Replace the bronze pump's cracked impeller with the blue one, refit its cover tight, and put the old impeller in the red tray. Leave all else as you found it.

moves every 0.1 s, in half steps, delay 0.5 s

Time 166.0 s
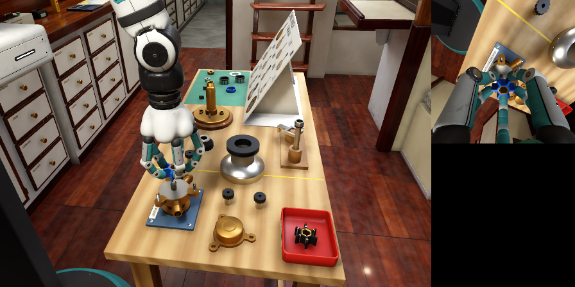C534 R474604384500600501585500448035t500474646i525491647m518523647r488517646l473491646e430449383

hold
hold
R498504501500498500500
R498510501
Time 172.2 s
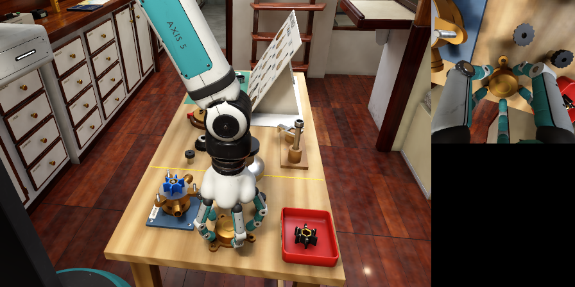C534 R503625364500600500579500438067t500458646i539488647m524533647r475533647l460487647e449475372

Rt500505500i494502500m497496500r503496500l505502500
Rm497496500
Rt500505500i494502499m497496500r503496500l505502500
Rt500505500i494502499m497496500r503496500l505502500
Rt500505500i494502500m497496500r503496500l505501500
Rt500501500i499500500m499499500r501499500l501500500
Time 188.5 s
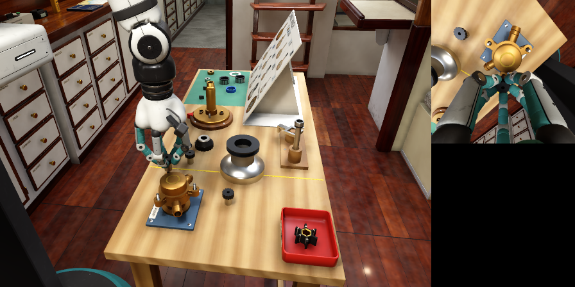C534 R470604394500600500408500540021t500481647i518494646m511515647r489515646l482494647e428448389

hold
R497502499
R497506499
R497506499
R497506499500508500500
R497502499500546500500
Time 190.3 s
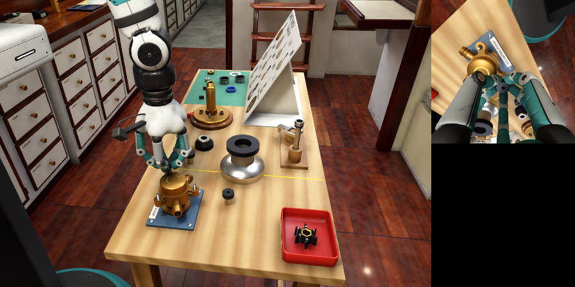C534 R470606394500600500528500596021t500482646i518494646m512514647r490515646l482494646e430450390

R497500499502604499500
R497500499502606499500
R497500499500606500500
R497500499500604500500
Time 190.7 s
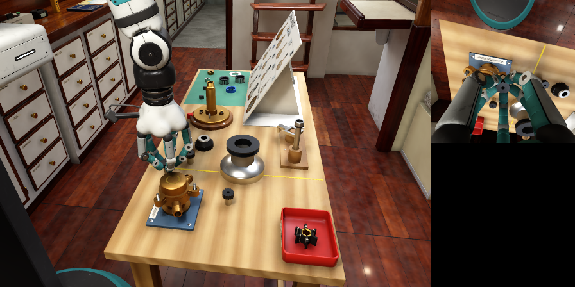C534 R470606394500600500584500555021t500482646i518494646m512514646r490515646l482494646e430450390

R497500499500604500500
R497500499500606500500t501511494m490487491
R497500499500606500500
R497500499499606498500
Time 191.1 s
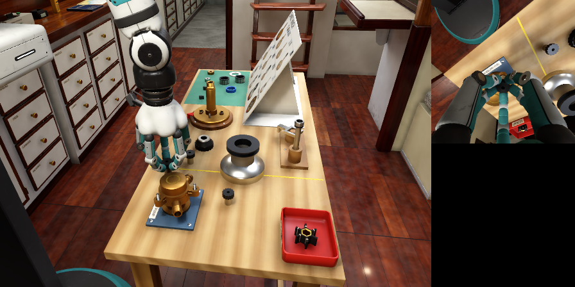C534 R470606394500600500597500478021t500482646i518494646m512514646r490515646l482494646e430450389

R497500499499606498500
R497500499500604500500
R497500499502604499500
R497500499502606499500
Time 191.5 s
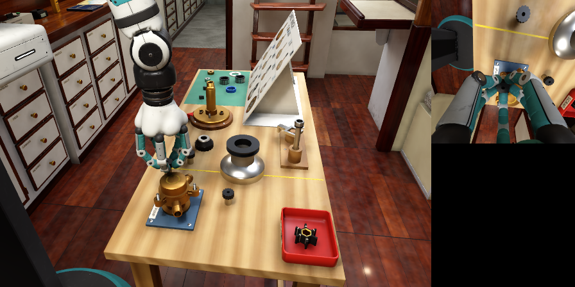C534 R470606394500600500551500414021t500482646i518494646m511515646r490515646l482494646e430450390

R497500499500598500500
R497500499500560500500
R497500499500522500500
hold
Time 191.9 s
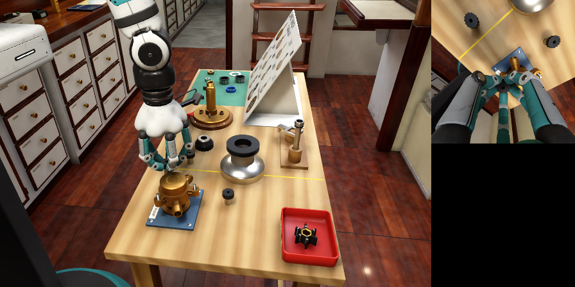C534 R470606394500600500464500407021t500482646i518494646m511515646r490515646l482494646e430450390

Rt501510495i491505496m490486491r504490495
R497500499500498500500t501508496i494504497m492489493r503492496l509503495
R497498499t500503499i498501499m497496498r501497499l503501499
R497498499500496500500t500499500i501500500m501500500r500501500l500499500
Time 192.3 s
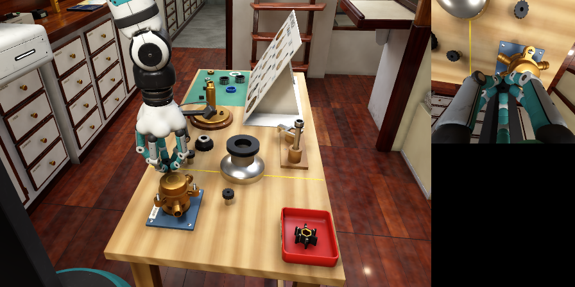C534 R470606394500600500420500440021t500482646i518494646m511515646r490515646l482494646e430450389

R497496499500494500500m501500500
R497496499500486500500i501500500m500501500r500501500l500500499
R497498499500452500500t500499499m500501499l499500499
R497498499500414500500t500497499i503499499m502502499r498502499l497499499
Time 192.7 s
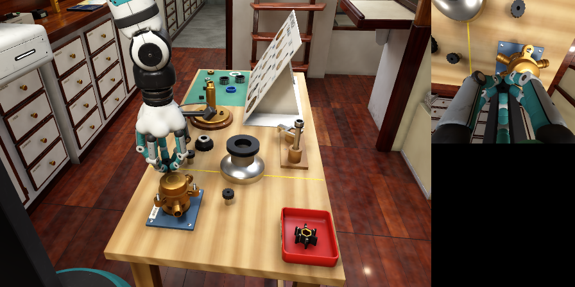C534 R470606394500600500419500442021t500482646i518494646m511515646r489515646l482494646e430450390

R497498499500398500500t500495499i504498499m503503499r497504499l496499500
R497498499500396500500t500497500
R497498499500396500500i502499500r499502500
R497498499502396499500i501500501r499501501
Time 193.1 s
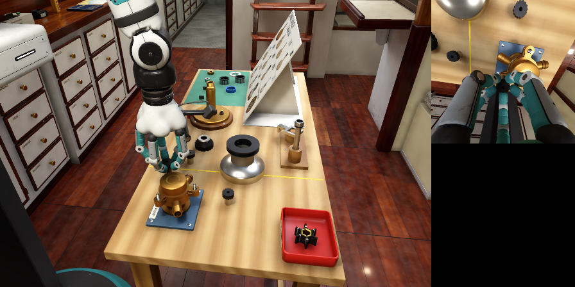C534 R470606394500600500426500433025t500480647i520494647m512517647r488517647l480493647e430449390

R497498499502396499500t500499501
R499498498500396500500
R499498498500396500500
R497498499500396500500
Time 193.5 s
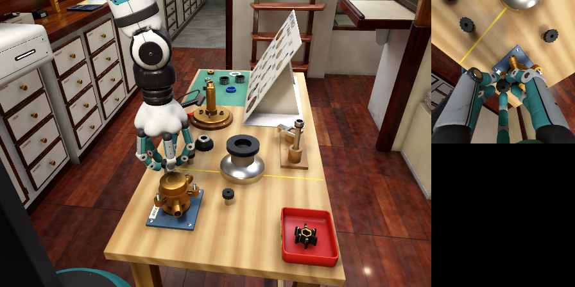C534 R469606394500600500483500401032t500475646i523492646m514519646r486520646l477492646e430449390

R497498497500396500500
R497498499500396500500
R497498499500396500500
R497498499500396500500
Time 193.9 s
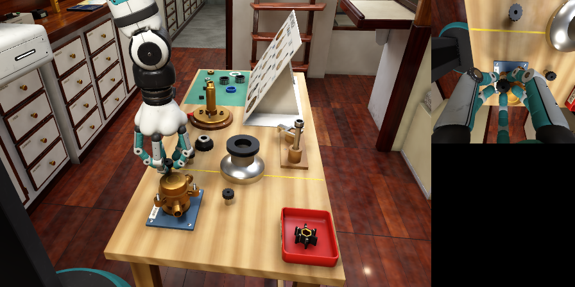C534 R470606394500600500559500419034t500475647i524492647m515520646r485521647l477492646e430449389

R497498499500396500500
R497500499499396498500
R497500499499396498500
R497498499500396500500
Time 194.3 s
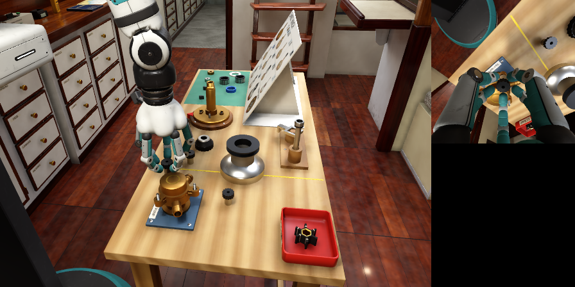C534 R470606394500600500599500485035t500474647i524492647m515520646r485521647l477492646e430449389

R497498499500396500500
R497498499500396500500
R497498499500394500500
R497498499500394500500
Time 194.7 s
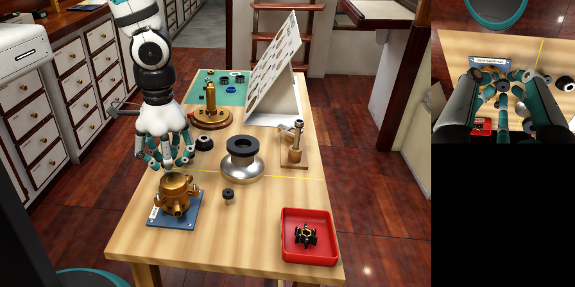C534 R470606394500600500579500561035t500474647i524492647m515520646r485521647l477492646e430449389

R497498499500396500500
R497498499500396500500
R497498499499396498500
R497498499499404498500
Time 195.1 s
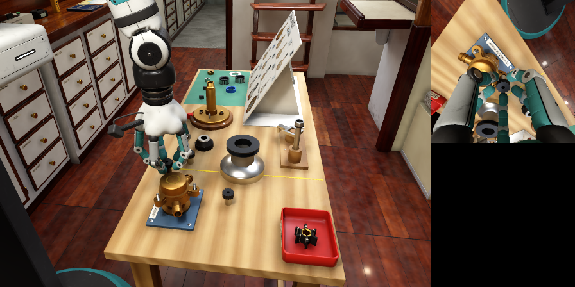C534 R470606394500600500502500600035t500474647i524492647m515520646r485521647l477492646e430449389

R497498499500440500500
hold
hold
hold
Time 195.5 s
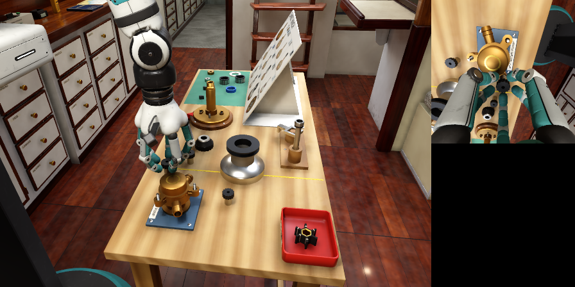C534 R470606394500600500437500577035t500474647i524492647m515520646r485521647l477492646e430449389

Rt500504500i496501500m498498501r502497500l502501501
R497498499500502500500t500506500i495502500m497497501r503496500l504502501
R497500499500504500500t500506500i495502500m497497500r503496500l504502500
R497500499500512500500t500506500i495502500m496495500r503496500l506502500
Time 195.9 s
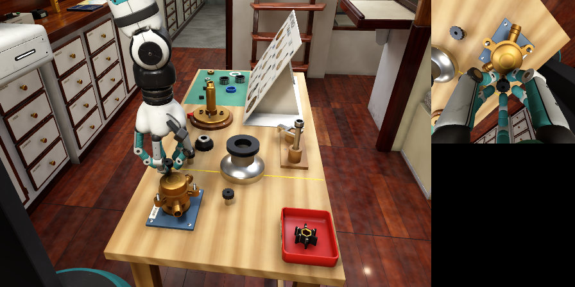C534 R470606394500600500408500540035t500474647i524492647m515520646r485521647l477492646e430449390

R497498499500548500500i494502500m496495500r503496500l506502500
R497498499500586500500t500500499i499500500r503495500l503501500
R497500499500602500500t500504498i495502497m497496497r502496498l505501497
R497500499500604500500t500508496i490504494m495493494r504492495l509503494
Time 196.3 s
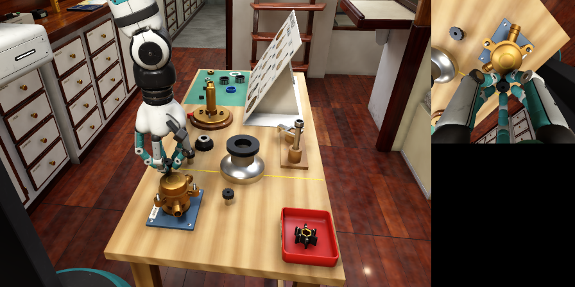C534 R470606394500600500409500542028t500479647i520493647m513518647r487518647l478493647e430449390

R497500499499604498500t500512495i486506492m492490492r507489492l514504492
R497500499499604498500t500511495l513504493
R497498499502604499500t500510495
R497498499502604499500
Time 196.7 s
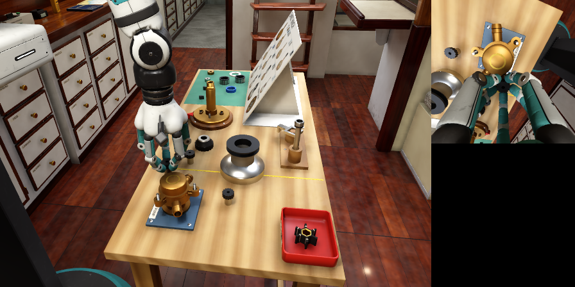C534 R470606394500600500437500577023t500480648i519493648m512516648r489516648l481494648e430449390

R497498499500606500500
R497498499500606500500
R497498499502604499500
R497498499502604499500
